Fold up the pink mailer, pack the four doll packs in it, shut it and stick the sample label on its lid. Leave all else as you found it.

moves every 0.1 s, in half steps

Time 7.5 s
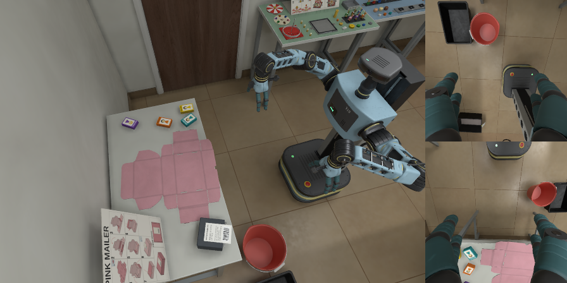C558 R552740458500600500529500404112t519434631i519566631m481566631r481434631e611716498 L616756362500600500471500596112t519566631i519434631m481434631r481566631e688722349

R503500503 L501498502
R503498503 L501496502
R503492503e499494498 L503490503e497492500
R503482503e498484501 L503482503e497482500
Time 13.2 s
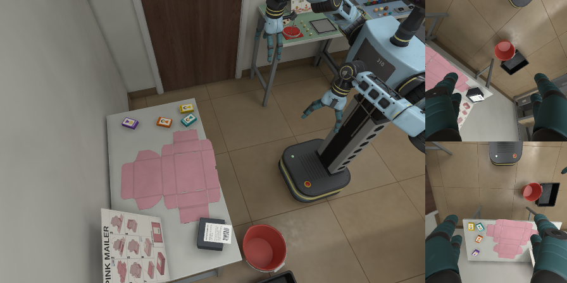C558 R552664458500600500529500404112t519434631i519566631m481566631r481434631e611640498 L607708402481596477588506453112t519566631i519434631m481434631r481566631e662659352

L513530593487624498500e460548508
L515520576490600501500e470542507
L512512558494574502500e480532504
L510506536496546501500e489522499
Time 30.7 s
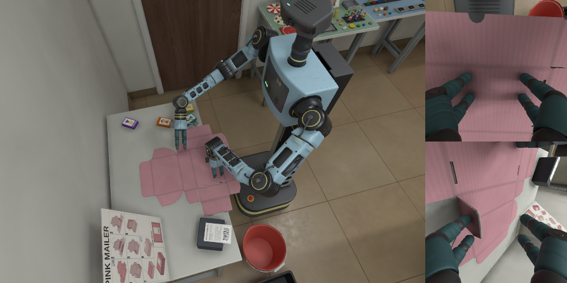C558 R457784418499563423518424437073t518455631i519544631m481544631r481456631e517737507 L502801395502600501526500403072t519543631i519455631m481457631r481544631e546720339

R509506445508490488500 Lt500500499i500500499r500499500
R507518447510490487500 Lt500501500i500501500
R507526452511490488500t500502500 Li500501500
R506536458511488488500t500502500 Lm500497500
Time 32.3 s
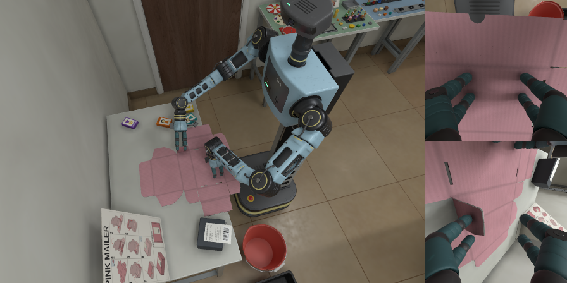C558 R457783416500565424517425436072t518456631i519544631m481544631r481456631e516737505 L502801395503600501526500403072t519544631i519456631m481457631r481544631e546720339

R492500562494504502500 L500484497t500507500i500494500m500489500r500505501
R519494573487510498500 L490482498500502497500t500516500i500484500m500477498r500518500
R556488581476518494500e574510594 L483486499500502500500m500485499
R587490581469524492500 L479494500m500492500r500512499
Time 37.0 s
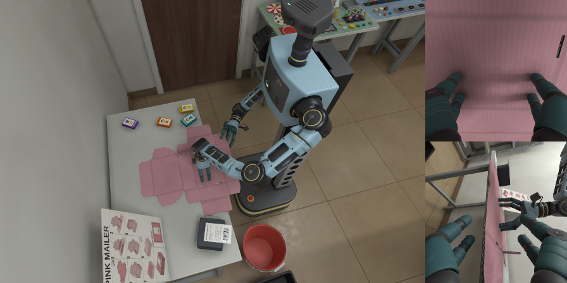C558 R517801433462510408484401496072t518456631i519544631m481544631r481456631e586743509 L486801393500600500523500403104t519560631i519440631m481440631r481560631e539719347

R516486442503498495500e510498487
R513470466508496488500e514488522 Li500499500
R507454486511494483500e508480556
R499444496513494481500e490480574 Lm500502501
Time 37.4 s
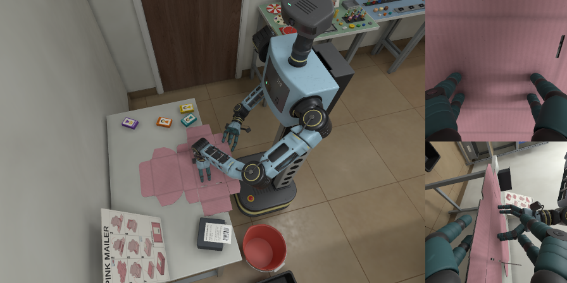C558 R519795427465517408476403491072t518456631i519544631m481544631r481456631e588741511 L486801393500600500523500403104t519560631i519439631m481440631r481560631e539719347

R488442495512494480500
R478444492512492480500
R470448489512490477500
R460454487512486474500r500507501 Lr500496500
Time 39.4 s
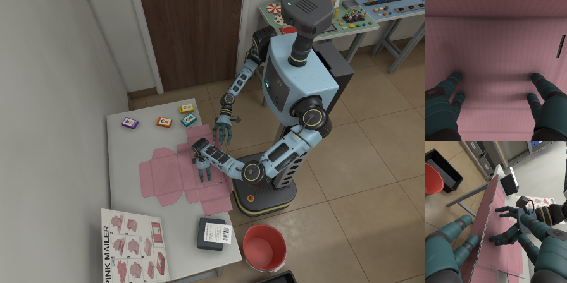C558 R509782424485537408454415473072t518456631i519544631m481544631r481463631e559738534 L486801393499600500523500403105t519560631i519440631m481440631r481560631e539719347

R507504499r500496500
Rr500496500
Rr500496500 Lr500499501
Rr500497500
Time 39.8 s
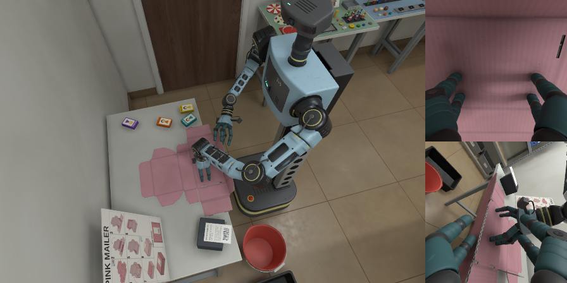C558 R510782424483536408456414474072t518456631i519544631m481544631r481457631e561738534 L486801393499600500523500403105t519560631i519440631m481440631r481560631e539719347

Rr500497500
hold
hold
Li500500499
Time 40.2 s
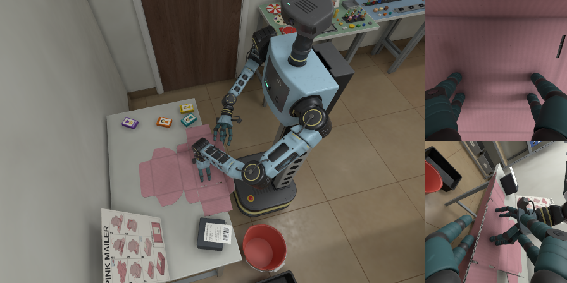C558 R510782424483536408456414474072t518456631i519544631m481544631r481455631e561738534 L486801393499600500523500403104t519560631i519440631m481440631r481560631e539719347

R498502501500498500500
R492506515503488497500
R483510533505476493500r500501500 Lr500499500
R478512545505468490500 Lm500501500
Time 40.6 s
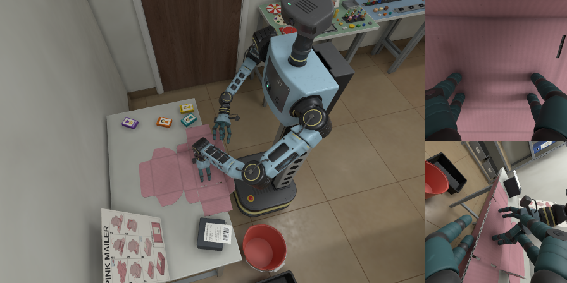C558 R510783427489538408456415470072t518456631i519544631m481544631r481455631e558737535 L486801393499600500523500403104t519560631i519440630m481440631r481560631e539719347

R476512549505464490500
R476512549505462490500r500502500 Li500500501r500500501
R478512548507462489500 Lr500500501
R478512548507462489500 Lt499498501
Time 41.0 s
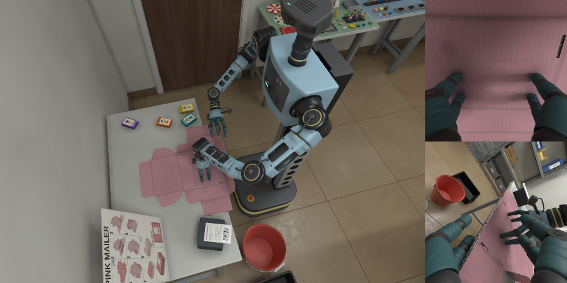C558 R506785437516541410459420456072t518456631i519544631m481544631r481456631e549735536 L486801393499600500523500403104t519560631i519440631m481440631r481560632e539719347

R478512548507464489500
R483508533505474493500 Lr500499500
R492504515
R500502503
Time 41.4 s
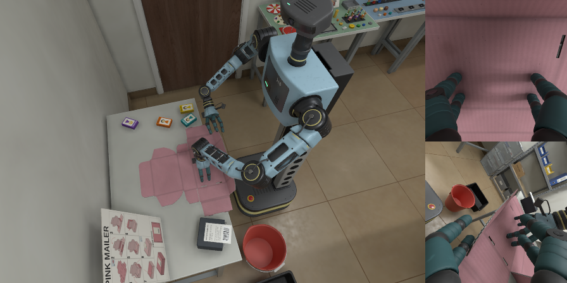C558 R504787443530542414463422449072t518456631i519544631m481544631r481456631e542735535 L486801393500600500523500403104t518560631i519440631m481440631r481560631e539719347

R502502499
R484494493500498497500 Lt500498500m500501501
R461484485499498493500
R447480471501496489500 Lr500500499
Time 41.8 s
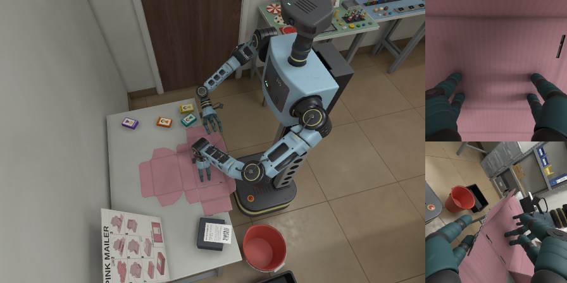C558 R500785441532541414462423449072t518456631i519544631m481544631r481456631e539736533 L486801393500600500523500403104t518560631i519440631m481440631r481560631e539719347

R445482460501496486500 Li500500501
R453486448503496485500
R465490440501496483500r500501500 Lr500500501
R480492436500496482500 Lr500500501
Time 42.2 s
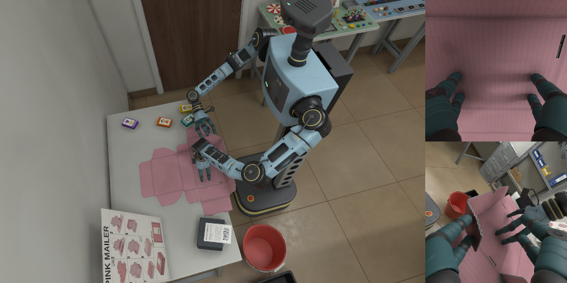C558 R492783432539538416455428447072t518456631i519544631m481544631r481455631e530738523 L486801393500600500523500403104t518560631i519440632m481440631r481560631e540719347

R494496431499496480500
R510500434500496479500
R522506437499496477500t500501500 Lm500501500
R536514446496498477500t500502500 Lt500498501
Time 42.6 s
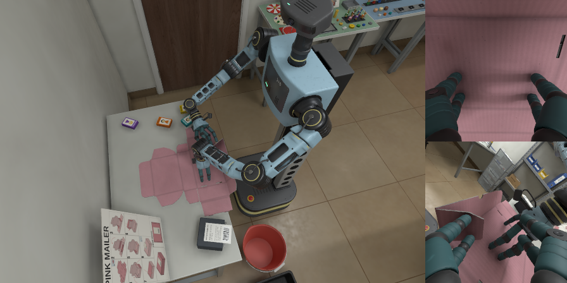C558 R494783421546531417447434446073t518455631i519544631m481544631r481456631e526741512 L486801393500600500523500403104t518560631i519440632m481440631r481560631e540719347

R545522457495500478500
R536518475496500485500 Li500500499
R519510489
hold
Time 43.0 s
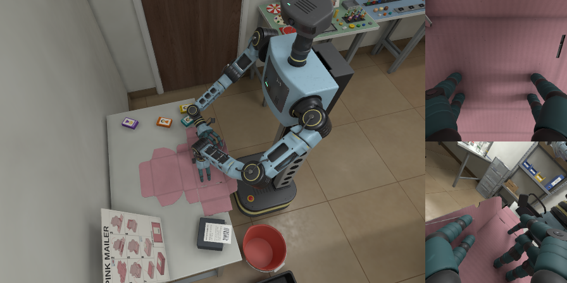C558 R500785417549525416442437448072t518456631i519544631m481544631r481457631e527743507 L486801393500600500523500403104t519560631i519440631m481440631r481560631e539719347

R500500500501500502500r500499500 Lt500498501
R482492510504500507500e487490516
R463480524506502516500 L503516497
R456480537505502522500 L503502497i500500501
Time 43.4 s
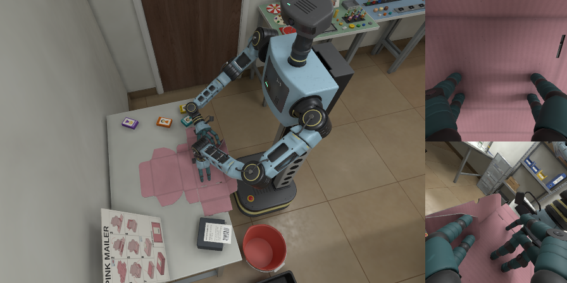C558 R496783419546530417446435447071t518456631i519544631m481544631r481456631e526742510 L486801393500600500523500403104t519560631i519440631m481440631r481560631e539719347

R464484544502502521500 L503480497t500494501i500506501m500506501r500495501
R478492545503502519500 L501452486503500500500t500488500i500513500m500513500r500488500
R489496543500504516500 L500430472507500505500i500512500
R495494546 L500438450515500511500t500490499i500511499m500511499r500490499
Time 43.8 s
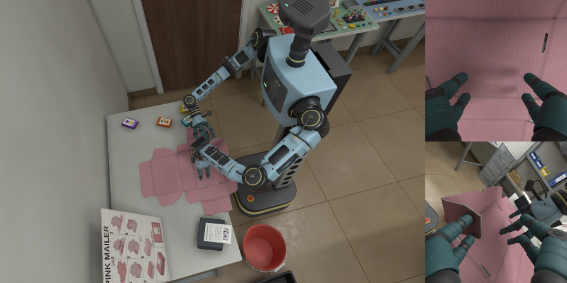C558 R491782428541536416452430447071t518456631i519544631m481544631r481456631e526739517 L485793390498600502523503403082t519549631i519450631m481451631r481550631e541716342

R493488548501500507500 L498460433525498518500t500497500i500507501m500507501r500494501
R494476536511496509500 L495480420531496521500t500482499i500529498m500528498r500472498
R496462519521490519500 L493488417533496524500t500496500i500506500m500506500r500495500
R498454510529486525500 L493490417533496524500t500485498i500521497m500521497r500478497
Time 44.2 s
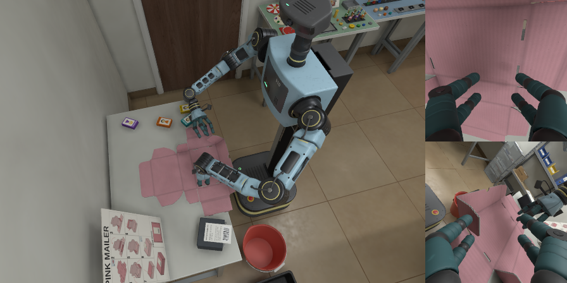C558 R490777434540546421460431439071t518456631i519544631m481544631r481456631e526736524 L483789377485597521523524406055t519538631i519467631m481467631r481534631e553713329

R501450507530484527500 L493490417533496524500t500507500i500488500m500489500r500511500
R505450506530484527500 L491490418533496524500i500489500m500489500r500510500
R510452499530484527500 L487494419533496524500
R517466486532484528500 L480500420533496524500
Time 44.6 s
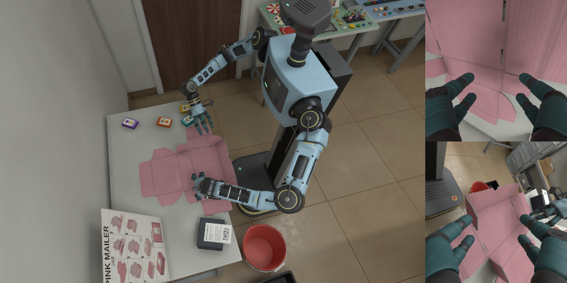C558 R490769434538567436478440423071t518456631i519544631m481544631r481456631e521730527 L481787362471587540520547414069t519543631i519458631m481458631r481542631e565712322

R521484472532484528500 L472506424533496524500
R522498461532482528500 L466510426532496525500
R519502455530484527500 L465512430532496525500m500499500
R517506452532484528500 L476510453521498519500
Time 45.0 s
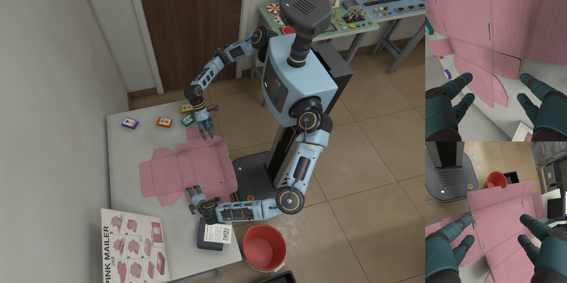C558 R494769427530584455496454411071t518456631i519544631m481544631r481456631e514729521 L474789349459572556514566426071t519544631i519457631m481457631r481543631e567717324

R515506453532484528500 L489504481512498511500
R515506453532484528500 L499500498
R517508455532484528500
R517510455532484528500
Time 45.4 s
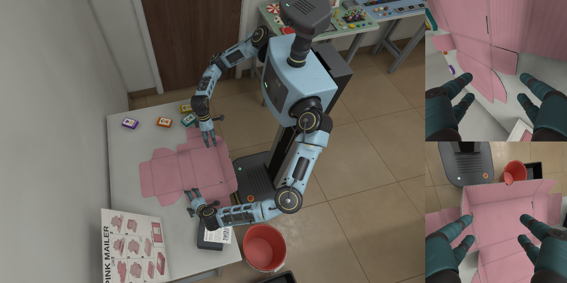C558 R496771419518596477512474404071t518456631i519544631m481544631r481456631e507728507 L473789348456569558512569428071t519544631i519457631m481456631r481543631e567719325

R515514456532484528500
R514518457532484528500
R513528463529486528500
R511554470520490520500
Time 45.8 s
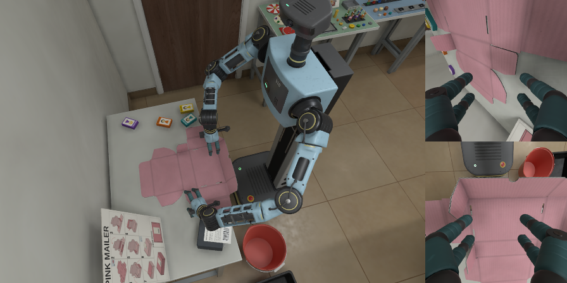C558 R498776411502600497524497403071t518456631i519544631m481544631r481456631e504726491 L473789348456569558512569428071t519544631i519457631m481456631r481543631e567719325

R509582477511494509500
R505604488
R503610497
R503582503498500501500
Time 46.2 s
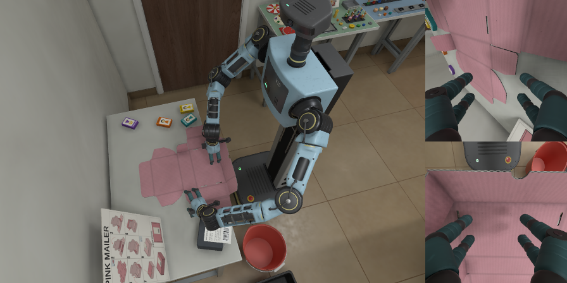C558 R498791409500600501526501403071t518456631i519544631m481544631r481456631e508730484 L473789348456569558512568428071t519544631i519457631m481456631r481543631e567719325

hold
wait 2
R501500502
hold
hold
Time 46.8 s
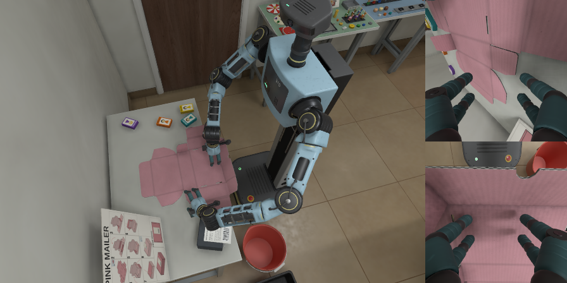C558 R498797409500600500526500403071t518456631i519544631m481544631r481456631e509731484 L473789348456569558512569428071t519544631i519457631m481456631r481543631e567719325

hold
R503498503
R504498507 L502496506
hold
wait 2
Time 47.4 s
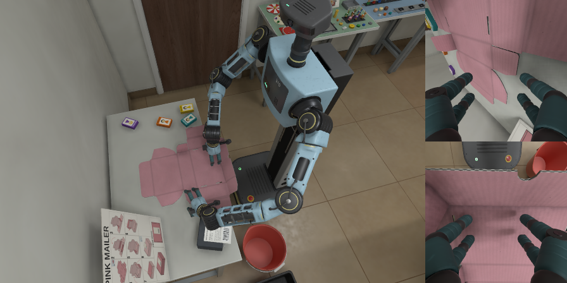C558 R499796410500600500526500403071t518456631i519544631m481544631r481456631e509731485 L473789348456569558512569428071t519544631i519457631m481456631r481543631e567719325

R501508502 L501510502e490500503
R501516502 L503520503
R501528502 L503518503
R503532503498500501500
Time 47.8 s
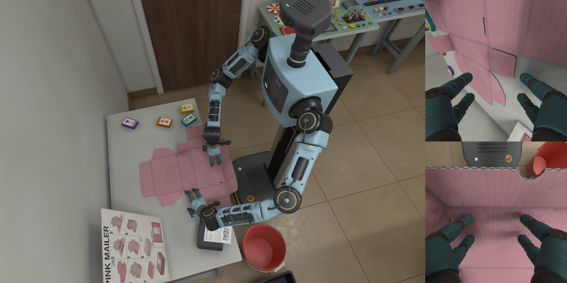C558 R499799409500600500526500403071t518456631i519544631m481544631r481456631e510732484 L473792348456569558512569428071t519544631i519457631m481456631r481543631e566719326

R503526503496500511500
R505512503494500521500
R507512505494500526500e503504516
R507512505492500528500
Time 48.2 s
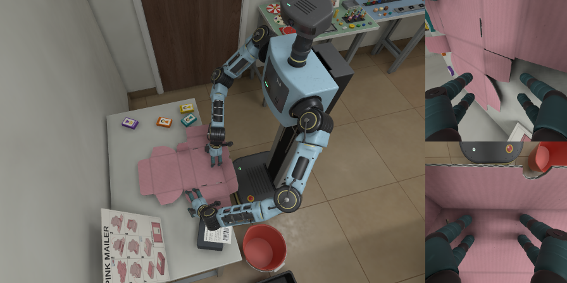C558 R499801409489599497526500403072t518456631i519543631m481543631r481455631e511733486 L474792348456569558512569428071t519544631i519457631m481456631r481543631e566719326

R505512506492500528500i500501501m500501501
R504512505492500528500r500501501 L498498504
R503512503494500518500t500500501 L496496519505500503500
L491496536512500505500
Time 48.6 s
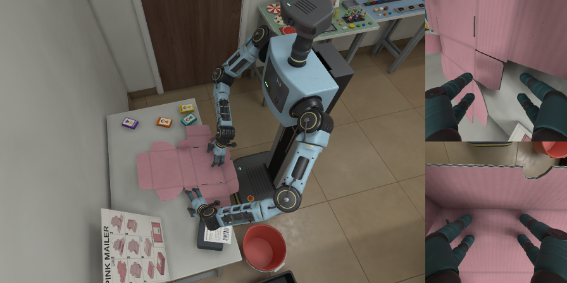C558 R500801410474596493525500403072t518456631i519543631m481543631r481456631e512734489 L474792349456568558512569428071t519544631i519457631m481456631r481543631e565720326

L489498549516498507500
Ri500502500m500502500 L487498550516498507500
R497510503504500489500 L491498536512498505500
R494510502506500479500r500502500 L496494519506500500500
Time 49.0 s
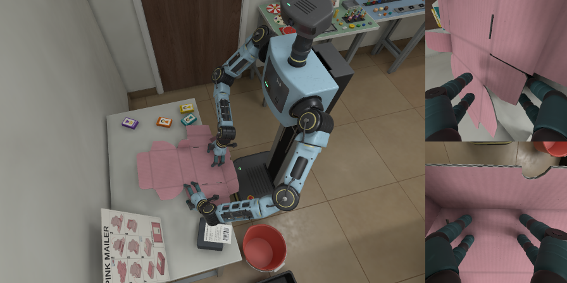C558 R500801410474596493525500403071t518456631i519543631m481543631r481455631e511734488 L472791358453560564510576436071t519544631i519457631m481456631r481543631e565723329

R494510502508500472500i500503500 L496482517502504496500
R494510502507500471500m500502500 L492468522501506492500
R494510502507500471500t501500500m500502500 L489462533501508489500
R494512502508500472500 L486466543500510487500
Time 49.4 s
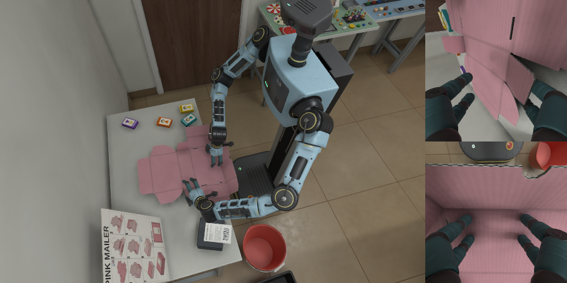C558 R499801409489599497525500403072t518456631i519544631m481544631r481456631e510732486 L471788360456561566511576436072t519544631i519457631m481456631r481544631e563721328

R494512502508500475500 L484474550500510487500
R497512503506500479500m500503501 L483482554501510486500
L483494554501510486500
Ri500499500r500502501 L483504554500512484500t500498500
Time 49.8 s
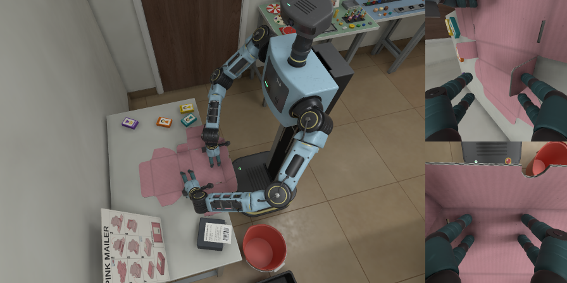C558 R498801409503600501526500403074t519456631i519546631m481543631r481455631e510731483 L468784370467564569513576436072t519545631i519457631m481456631r481544631e557720331

Rt499500500 L483516551497512484500e446498538
Ri500498500 L485524547497512484500t500498500e442498543
Rr500503501 L487536540496510485500t500498500
L490540532494510487500
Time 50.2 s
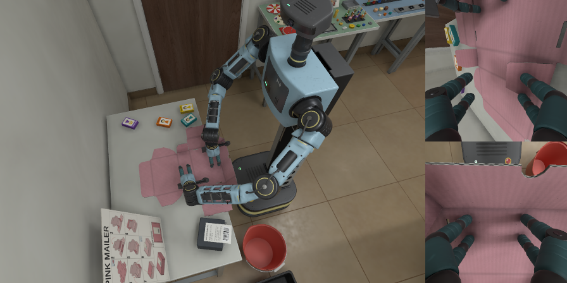C558 R498801409503600501526500403073t518456631i519545631m481543631r481455631e510732483 L465788379479568570516573434071t519544631i519457631m481456631r481544631e547720339

L494530521495508491500
L498514510496504495500
Rm500504501 Lt500501500
L502498499498498501500
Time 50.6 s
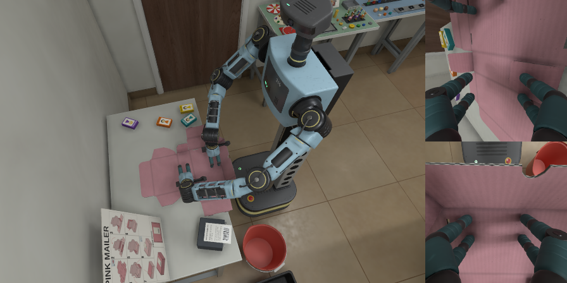C558 R498801409503600501526500403072t518456631i519544631m481544631r481456631e510732483 L465792381484571569516571431070t519543631i519457631m481456631r481544631e543720344

L504480486504494507500
L510460471506488513500
L515456456507486518500
Rm500503500 L519464448506488519500
